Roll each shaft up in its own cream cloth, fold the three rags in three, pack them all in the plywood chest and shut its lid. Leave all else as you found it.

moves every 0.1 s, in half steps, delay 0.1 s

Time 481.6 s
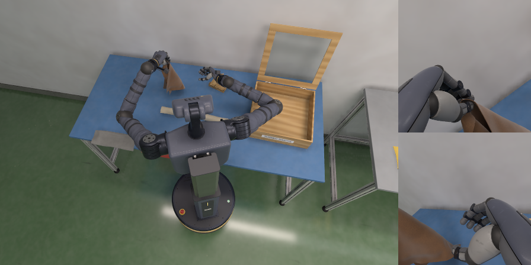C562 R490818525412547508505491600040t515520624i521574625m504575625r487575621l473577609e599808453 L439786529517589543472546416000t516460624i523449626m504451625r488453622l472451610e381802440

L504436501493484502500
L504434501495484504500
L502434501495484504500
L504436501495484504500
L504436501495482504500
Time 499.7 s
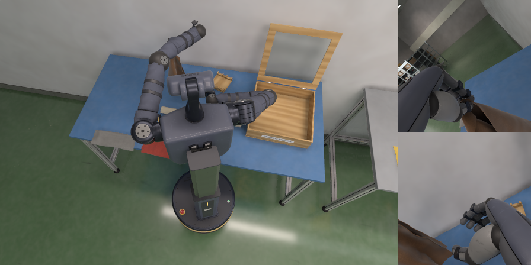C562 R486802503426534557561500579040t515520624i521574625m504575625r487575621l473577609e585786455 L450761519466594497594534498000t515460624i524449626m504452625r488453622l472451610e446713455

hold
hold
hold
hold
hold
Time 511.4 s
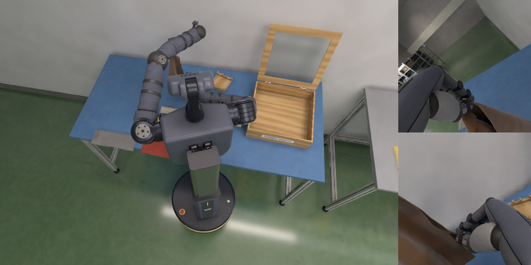C562 R468808517432539562566495575000t516540625i522551626m504548626r487547622l473548609e561800456 L449761519465594500593535491000t515460624i524449626m504452625r488453622l472451610e441711455

R505496504505472486500 L497502498504528501500e447486499
R505496504505472486500 L497500498503528500500e450490499
R506494505507472485500 L497500498503528500500e450492499
R506494505507472485500 L497500498503526500500e449500501
R505496504507472485500 L497502498503526500500e452504500
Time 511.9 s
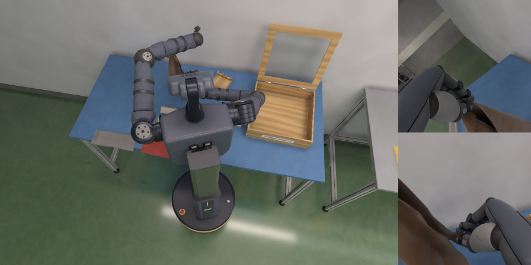C562 R469806517423546545542483589000t515540625i522551626m504548626r487547622l473548609e573791459 L449762519466593512588536468000t515460624i524449626m504451625r488453622l472451610e427708455

R505496504507474485500 L494502498503528502500i496512495
R506494505505474486500 L494502498503528502500
R505494504505472486500e531456512 L497500498503528500500
R505494504507472485500 L497500498503528500500
R506494505507472485500 L494500498504526501500
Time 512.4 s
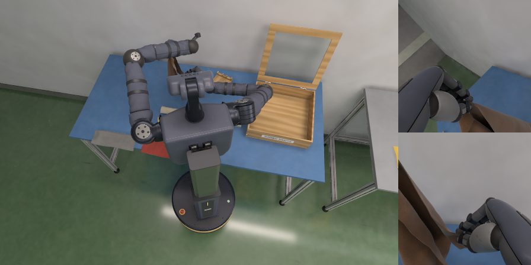C562 R470806518421554528515473595000t515541625i522552626m504548626r487547622l473548609e581781462 L448762519470593524576538447000t513459624i521448626m504451625r488453622l472451610e416706452

R504496505505472486500 L494502498504526501500
R504496505505474486500 L494500498503528500500i499514495
R504496505507474485500 L494500498503528500500
R504494505507472485500 L494500498503526500500
R503494502505472484500 L494502498503526502500
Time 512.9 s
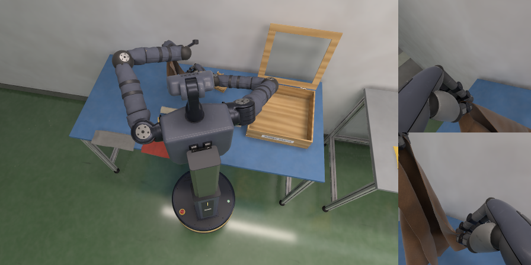C562 R471805519424564512487467593000t515541625i522552626m504548626r487547622l473548609e586770465 L446762519477591533560540431000t514460624i522449626m504451625r488453622l472451610e405704448

R505494504505474484500 L496502499503528502500
R504494505505474486500 L496502499503528500500e462494481
R502494504505472486500 L494500498503528500500
R502494504507474485500 L494500498504528501500
R504488505509478485500 L494502498504528501500
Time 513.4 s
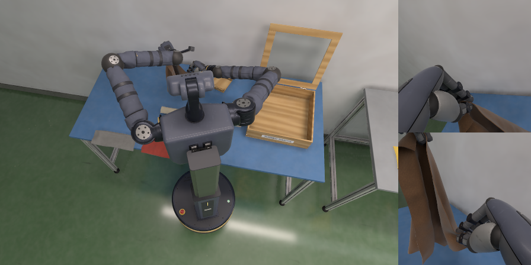C562 R472804519431572499462465585000t515541625i522552626m504549626r487547622l473548609e586758470 L446762519485590541541543420000t514460624i522449626m504451625r488453622l472451610e397703444

R506484505509484485500 L494502498503528500500
R512476504515498484500 L493500499503528500500
R513468503521508483500 L493502499504526501500
R513464503522514484500e507470498 L491510495504526501500e460510476
R515464504524514486500e504472498 L485520493504526501500e457514474
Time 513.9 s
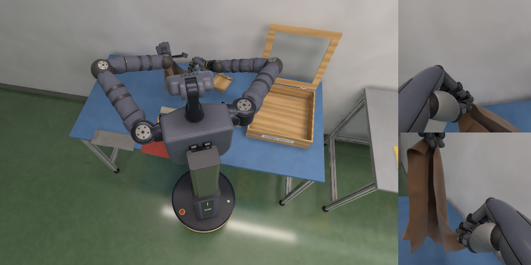C562 R475797521444582510453459578000t515541625i522552626m504549626r487547622l473548609e585742472 L444764519497588547517547413000t514460624i522450626m504451625r488453622l472451610e383706437

R514464505524514486500 L475534490507524501500
R511464506524514486500 L467548487510522500500
R511466506522514484500 L465554486511520499500
R512466507522516484500 L465556486510518497500
R514466505524516486500 L467556484508518499500e455554470
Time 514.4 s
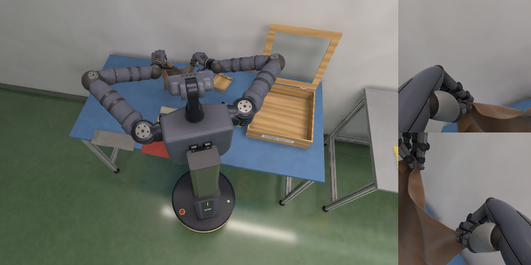C562 R480788524458584535458448574000t515541625i522551626m504549626r487547622l473548609e586737472 L436776516507584554499554416000t514460624i522450625m504451625r488453622l472451610e369719429

R513466503523512487500 L470550487508516499500e462546471
R509480502515508491500 L482530491506510499500
hold
R500500500
hold
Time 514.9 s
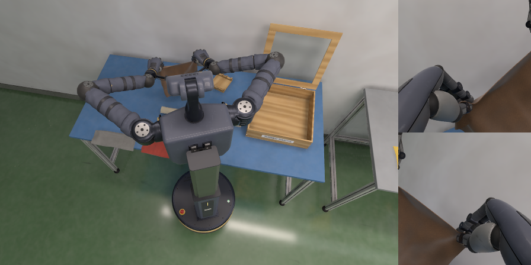C562 R481783525466581547459442570000t515541625i522551626m504549626r487547622l473548609e585735472 L432783514511582556493557418000t514460624i522450625m504451625r488453622l472451610e364725425

L502500501
hold
hold
hold
hold
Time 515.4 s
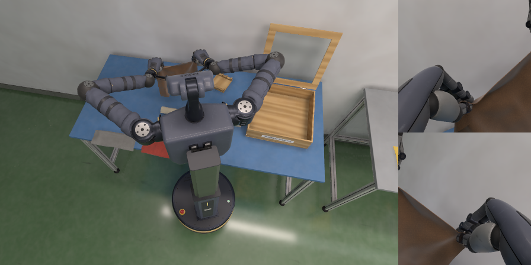C562 R481783525466582547459442570000t515541625i522551626m504549626r487547622l473548609e585735472 L433783514511582556493557418000t514460624i522450625m504451625r488453622l472451610e364725425

hold
hold
hold
hold
hold
